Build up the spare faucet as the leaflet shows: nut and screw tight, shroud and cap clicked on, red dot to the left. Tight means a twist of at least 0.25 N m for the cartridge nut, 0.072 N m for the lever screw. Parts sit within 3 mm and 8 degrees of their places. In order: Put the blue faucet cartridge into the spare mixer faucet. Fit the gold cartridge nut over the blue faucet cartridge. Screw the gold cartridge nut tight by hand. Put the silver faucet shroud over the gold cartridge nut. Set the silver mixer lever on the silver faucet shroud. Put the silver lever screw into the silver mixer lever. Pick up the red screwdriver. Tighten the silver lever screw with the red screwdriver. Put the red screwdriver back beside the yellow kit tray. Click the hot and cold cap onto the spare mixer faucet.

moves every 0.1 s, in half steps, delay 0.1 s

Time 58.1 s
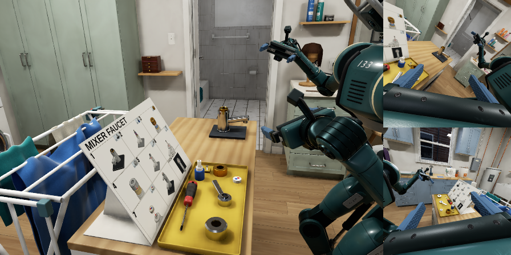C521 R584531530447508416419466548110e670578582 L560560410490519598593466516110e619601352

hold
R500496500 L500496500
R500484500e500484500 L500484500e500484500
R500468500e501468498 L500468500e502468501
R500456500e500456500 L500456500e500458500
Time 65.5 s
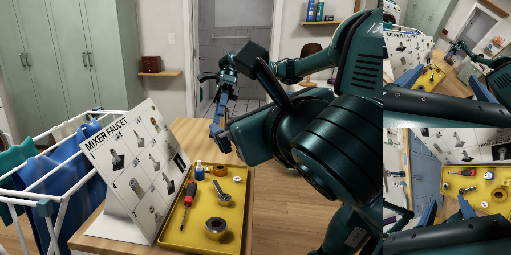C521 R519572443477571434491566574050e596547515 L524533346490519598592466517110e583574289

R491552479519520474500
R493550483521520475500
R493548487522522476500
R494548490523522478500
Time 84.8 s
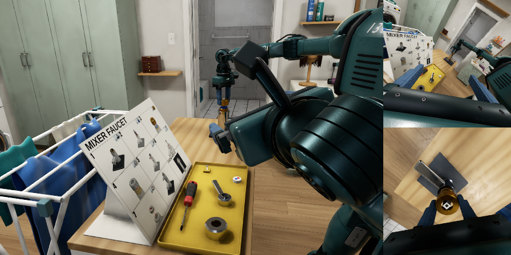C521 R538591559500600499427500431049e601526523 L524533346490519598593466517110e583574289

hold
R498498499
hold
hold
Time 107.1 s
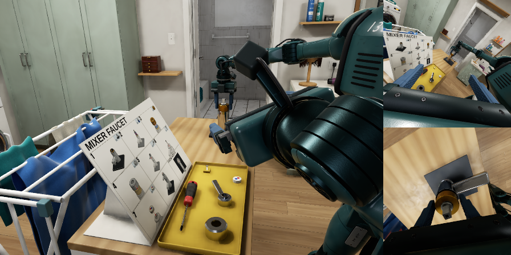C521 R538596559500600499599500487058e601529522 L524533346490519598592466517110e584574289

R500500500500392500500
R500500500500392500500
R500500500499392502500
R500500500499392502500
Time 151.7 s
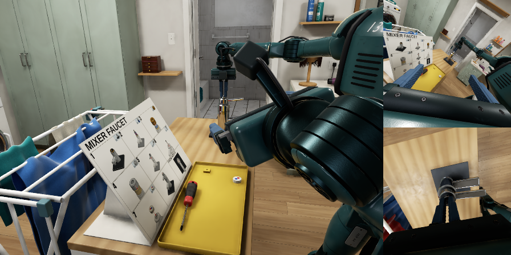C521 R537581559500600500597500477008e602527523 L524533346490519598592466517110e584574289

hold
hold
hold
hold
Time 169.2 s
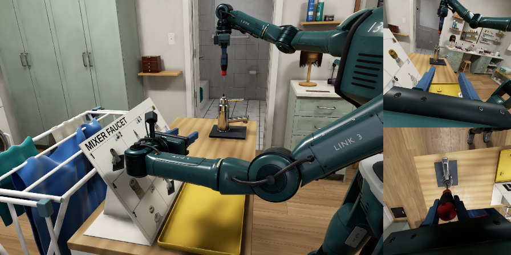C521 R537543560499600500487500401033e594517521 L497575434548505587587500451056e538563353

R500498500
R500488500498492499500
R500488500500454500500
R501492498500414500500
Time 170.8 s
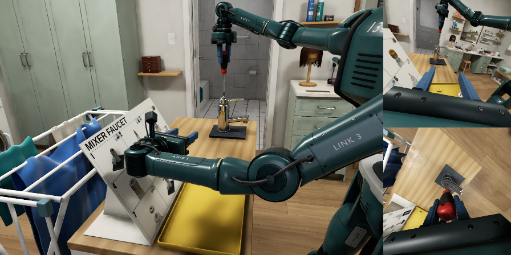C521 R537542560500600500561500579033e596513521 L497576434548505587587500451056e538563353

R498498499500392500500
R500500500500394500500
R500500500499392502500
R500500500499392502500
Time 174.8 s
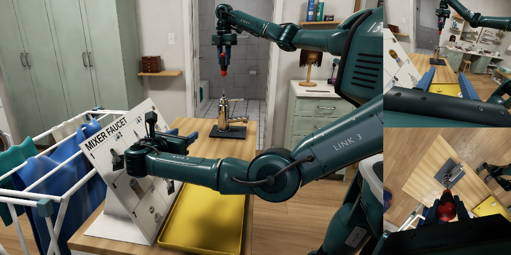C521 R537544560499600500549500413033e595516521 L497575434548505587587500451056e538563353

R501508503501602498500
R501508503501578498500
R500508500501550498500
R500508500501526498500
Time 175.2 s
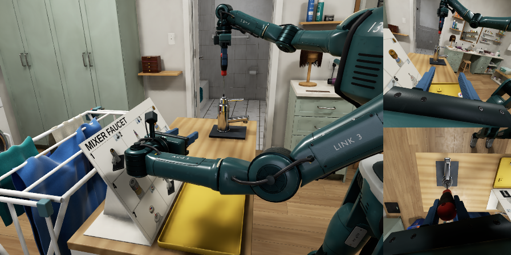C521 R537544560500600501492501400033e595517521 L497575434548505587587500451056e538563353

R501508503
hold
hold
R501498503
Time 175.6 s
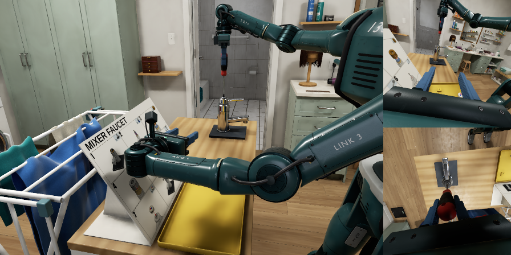C521 R537544560500600501488501401033e595517521 L497576434548505587587500451056e538563353

R501490503500492500500
R502490501500454500500
R501494498500414500500
R500498500500396500500
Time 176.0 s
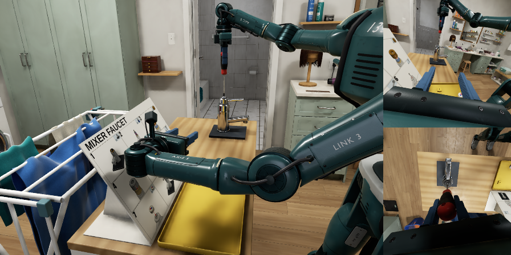C521 R537542560500600500522500403033e595515521 L497576434549505587587500451056e538563353

R499498502499394502500
R500498500499394502500
R501500498500394500500
R500500500500394500500
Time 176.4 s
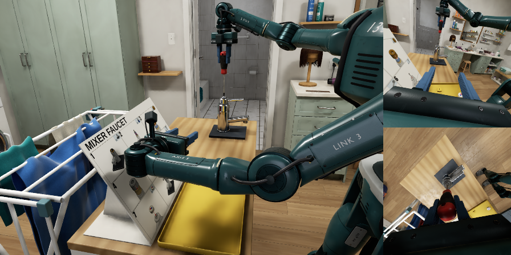C521 R537542560500600500591500459033e595514521 L497576434548505587587500451056e538563353

R498498499499392502500
R500498500499392502500
R500500500500392500500
R500500500500392500500
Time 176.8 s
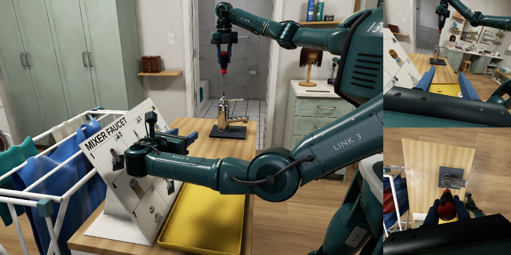C521 R537542560500600500595500530033e596513522 L497576434548505587587500451056e538563353

R498500499499394502500
R500498500499394502500
R500498500500392500500
R500500500500392500500
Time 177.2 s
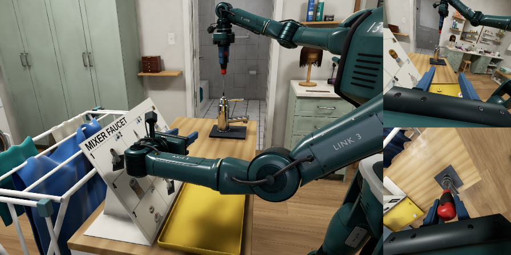C521 R537542560500600500542500591033e596512522 L497576434548505587587500451056e538563353

R500500500499394502500
R500500500499392502500
R500500500500392500500
R500498500500394500500
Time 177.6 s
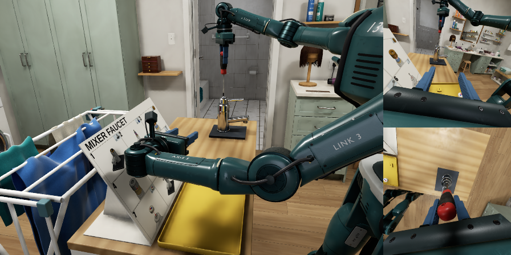C521 R537542560500600501453499588033e597512522 L497576434548505587587500451056e538563353

R500498500497394501500
R502500501498392499500
R500500500500398500500
R498500499499422502500
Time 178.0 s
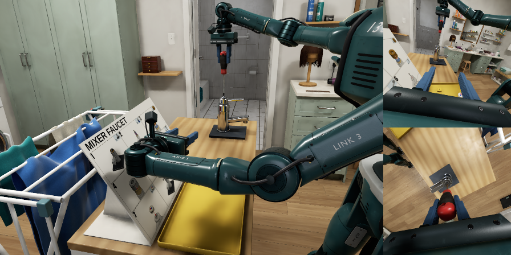C521 R537542560500600500407500536033e596511522 L497576434548505587587500451056e538563353

R500500500500452500500
R502506501500476500500
R500512500
R500510500
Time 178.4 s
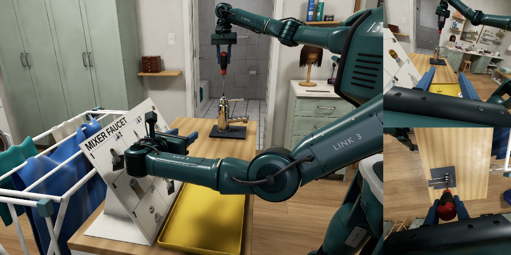C521 R537544560500600500401500514033e597512522 L497576434549505587587500451056e538563353

hold
hold
R500502500500510500500
R500504500500524500500
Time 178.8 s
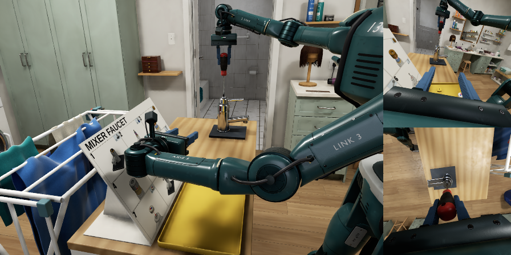C521 R537544560500600500401500517033e597512522 L497576434548505587587500451056e538563353

R499504502502550501500
R499504502500574500500
R499504502500594500500
R499504502503604499500
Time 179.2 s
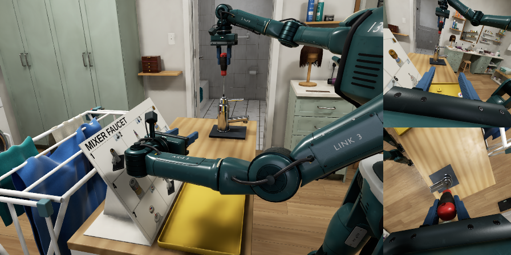C521 R537544560500600500423500564033e597512522 L497576434548505587587500451056e538563353

R499504502503608499500
R499504502503608499500
R499504502503608499500
R499504502503610499500
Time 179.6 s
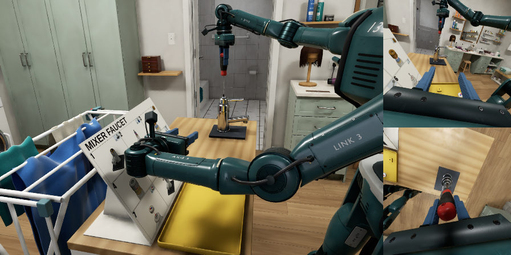C521 R537544560500600500495500600033e597513522 L497576434548505587587500451056e538563353

R499506502503610499500
R501506503503608499500
R500506504501608498500
R500506504501610498500
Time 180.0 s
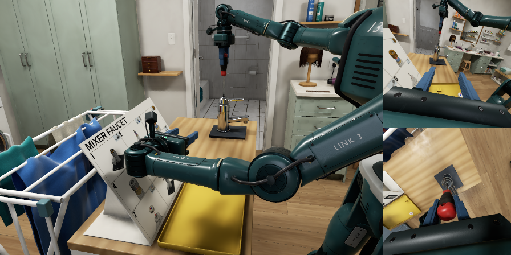C521 R537544560500600499570501571033e596513522 L497576434548505587587500451056e538563353

R499506502503610499500
R499506502504608497500
R501506503501610498500
R501506503501610498500
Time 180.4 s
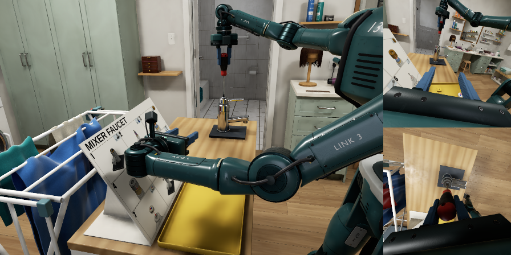C521 R537544560500600499600500496033e596514522 L497576434548505587587500451056e538563353

R501506503501608498500
R499506502502608496500
R499506502502610496500
R500506500502610496500
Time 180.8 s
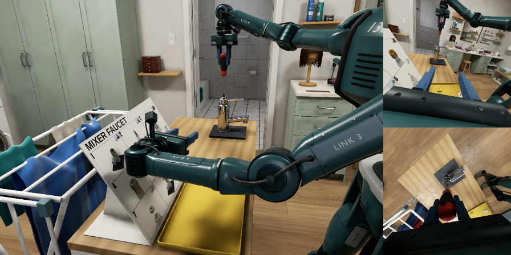C521 R537544560500600500564500423033e595515521 L497576434548505587587500451056e538563353

R502506501501608498500
R502506501501604498500
R501506503501580498500
R499506502499550497500
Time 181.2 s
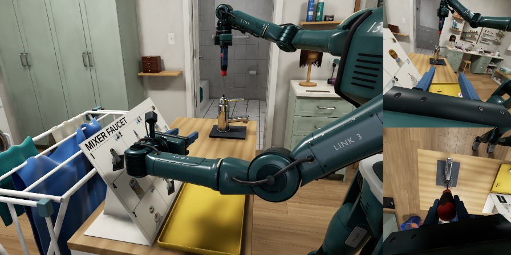C521 R537544560500600500497500400033e595516521 L497576434548505587587500451056e538563353

R501506503499524497500
R502506501500508500500
hold
hold
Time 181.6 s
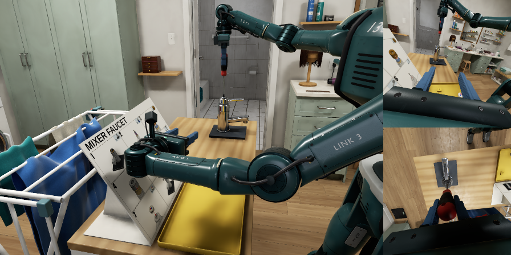C521 R537544560499600500486500401033e595516521 L497575434548505587587500451056e538563353

R499498502
R500490500501492498500
R500488500500454500500
R500494500500414500500
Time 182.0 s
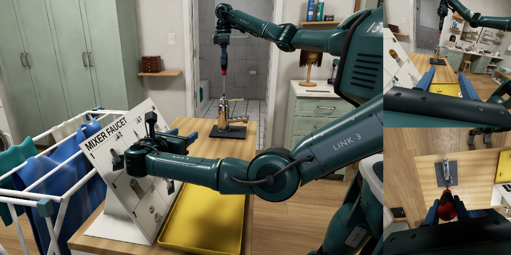C521 R537542560500600500510500401033e595515521 L497576434549505587587500451056e538563353

R500498500499396502500
R500500500499392502500
R500500500500392500500
R500498500500394500500
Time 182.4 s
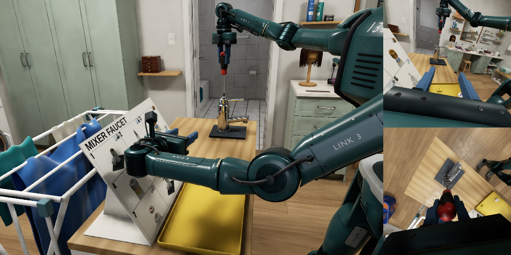C521 R537543560500600500580500440033e595514521 L497576434548505587587500451056e538563353

R498498499499394502500
R500500500499394502500
R500500500499392502500
R500498500499392502500
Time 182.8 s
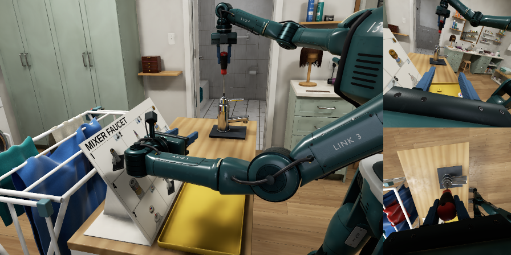C521 R537543560500600500600500508033e596513522 L497576434548505587587500451056e538563353

R500498500500394500500
R500500500500394500500
R500500500499392502500
R500498500499392502500
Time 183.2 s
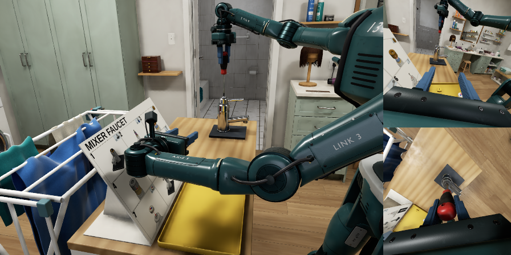C521 R537542560500600500562500579033e596513522 L497576434548505587587500451056e538563353

R500498500500394500500
R500500500500394500500
R500500500499392502500
R500500500497392501500
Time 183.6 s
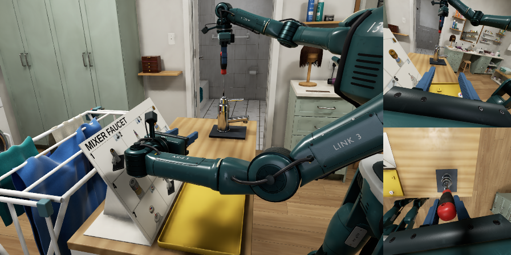C521 R537542560500600500484500599033e597512522 L497576434548505587587500451056e538563353

R500498500499394502500
R500498500500394500500
R500500500500392500500
R500500500499398502500
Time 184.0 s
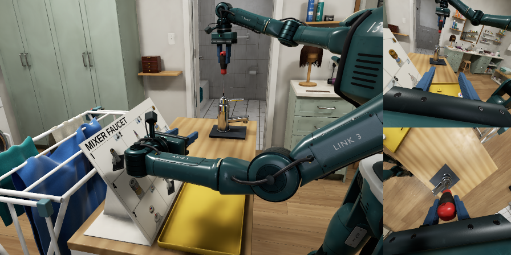C521 R537542560500600500411500546033e597511522 L497576434548505587587500451056e538563353

R500500500500422500500
R500500500500452500500
R500506500500476500500
R502512501
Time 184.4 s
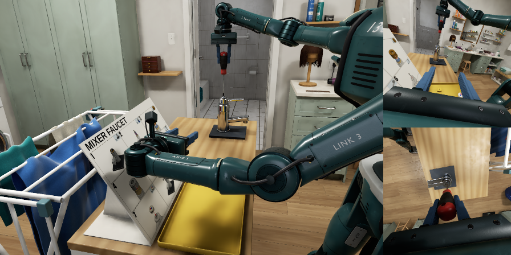C521 R537543560500600500401500516033e597511522 L497576434548505587587500451056e538563353

hold
R500508500
hold
hold
R500508500498510499500
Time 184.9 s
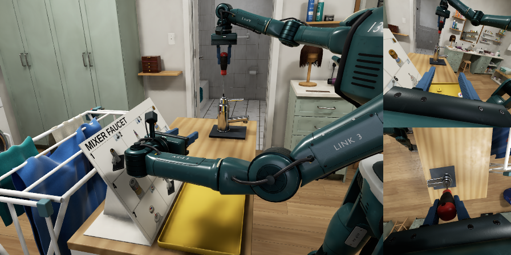C521 R537543560500600501401499516033e597512522 L497576434548505587587500451056e538563353

R500510500498524499500
R500510500498550499500
R500510500498576499500
R499510502498594499500
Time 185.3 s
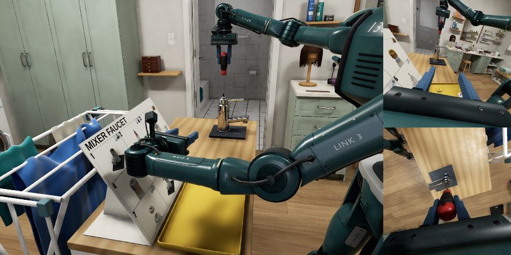C521 R537543560500600501413499549033e597512522 L497576434548505587587500451056e538563353

R499512502498606499500
R498512499500610500500
R497512501500610500500
R497512501498610499500
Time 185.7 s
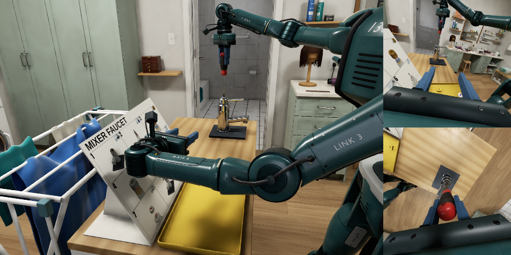C521 R538543560500600501476499597033e597512522 L497575434548505587587500451056e538563353

R496512503500610500500
R497512501500610500500
R498512504502610501500
R498512504502610501500
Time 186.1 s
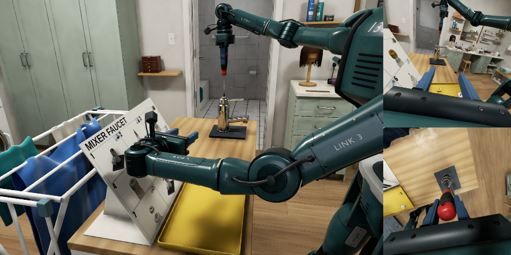C521 R538543559501600500555500583033e596513522 L497575434548505587587500451056e538563353

R498512504502610501500
R498512504503610499500
R498512504503610499500
R497512505503610499500
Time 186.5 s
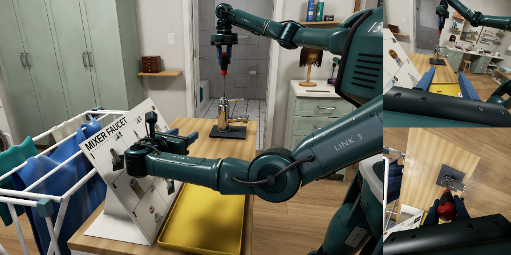C521 R537543559500600500599500516033e596514522 L497575434548505587587500451056e538563353

R497512505503610499500
R500512504503610499500
R500512504503610499500
R500512504501610498500
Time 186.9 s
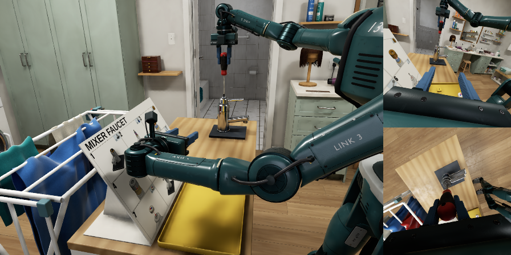C521 R537543559499600499572500430033e596515522 L497575434548505587587500451056e538563353

R500512504502610496500
R500512504502612496500
R500512504502606496500
R501512503502580496500
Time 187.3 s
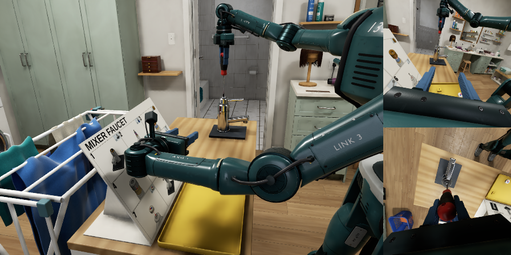C521 R537543559499600500508500400033e595516521 L497575434548505587587500451056e538563353

R501512503502552496500
R503512504499526497500
R503512504499510497500
hold
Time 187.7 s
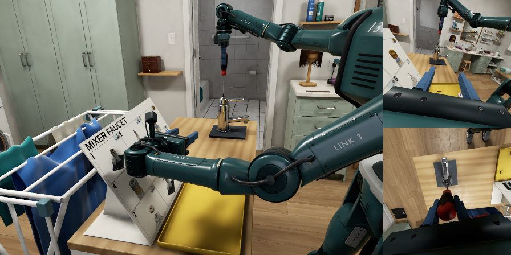C521 R537543560499600500485500401033e595516521 L497575434548505587587500451056e538563353

hold
R501504503
R501496503501494498500
R502494501501454498500
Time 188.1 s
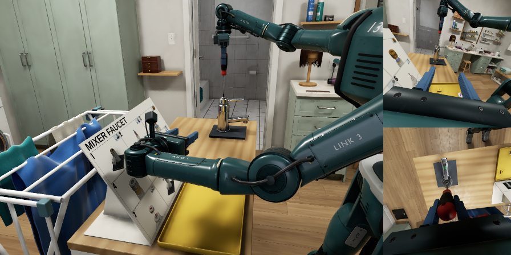C521 R537543560500600500487500401033e595516521 L497576434549505587587500451056e538564353

R501494498500414500500
R500496500499396502500
R499498502499394502500
R500500500500394500500
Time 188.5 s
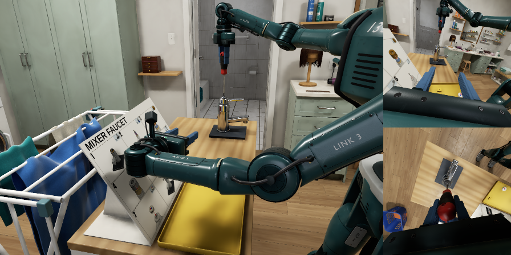C521 R537543560500600500564500424033e595514521 L497576434548505587587500451056e538563353

R500500500500392500500
R500500500499392502500
R500500500499394502500
R500498500499394502500
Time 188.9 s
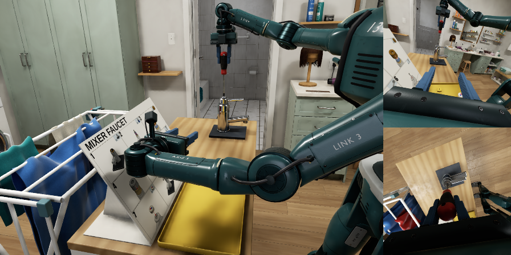C521 R537543560500600500599500485033e596514522 L497576434548505587587500451056e538563353

R500498500500392500500
R500500500500392500500
R500500500499392502500
R500498500499392502500
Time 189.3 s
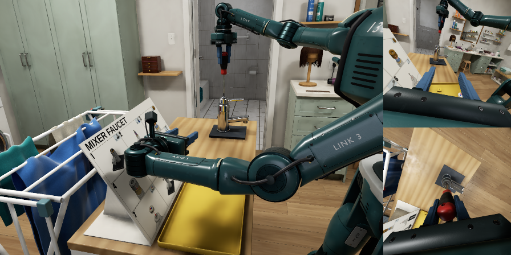C521 R537543560500600500577500563033e596513522 L497576434548505587587500451056e538563353

R500498500500394500500
R500500500500394500500
R500500500499394502500
R500500500497392501500
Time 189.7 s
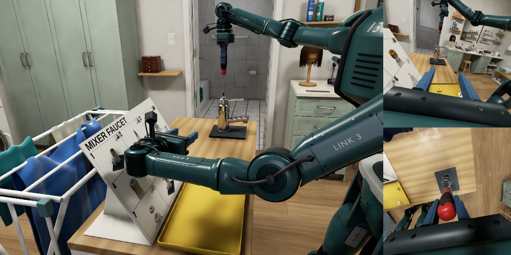C521 R537543560500600500496500600033e597512522 L497576434548505587587500451056e538563353

R500500500500392500500
R498498499500392500500
R500498500499392502500
R500500500499394502500
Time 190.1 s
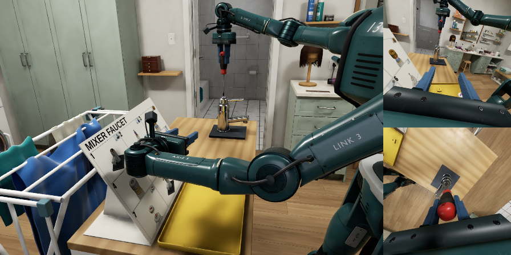C521 R537542560500600500430500572033e597511522 L497576434548505587587500451056e538563353

R502500501500398500500
R500500500498422499500
R500500500498452499500
R500506500500478500500
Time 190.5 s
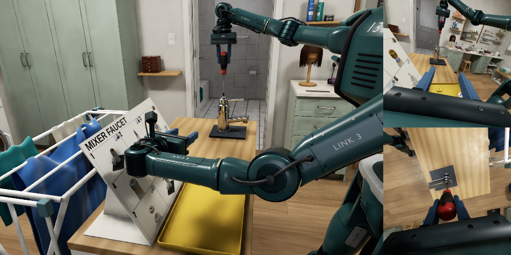C521 R537543560500600500402500519033e596511522 L497576434548505587587500451056e538563353

R501512498
R501510498500498500500
hold
hold
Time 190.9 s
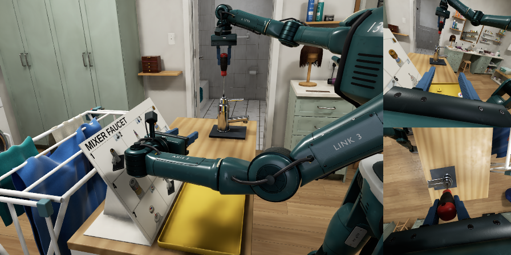C521 R537544560500600500401500517033e597512522 L497576434548505587587500451056e538563353

R499502502500510500500
R499504502500524500500
R499504502502550501500
R500504500503574499500
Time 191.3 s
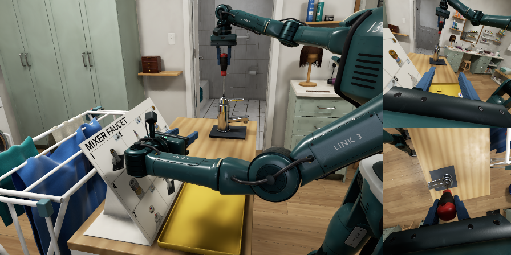C521 R537544560500600500407500537033e597512522 L497576434548505587587500451056e538563353

R499504502503592499500
R499504502500604500500
R501504503502608501500
R499504502503608499500
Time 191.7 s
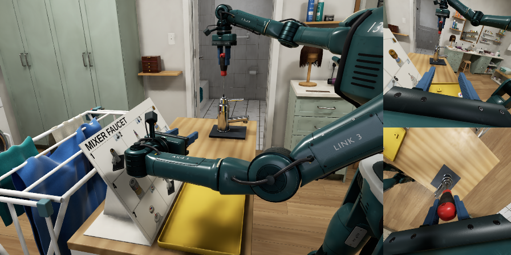C521 R537544560500600500458500591033e597512522 L497576434548505587587500451056e538563353

R499504502503608499500
R499504502503610499500
R501504503503610499500
R500504504503610499500
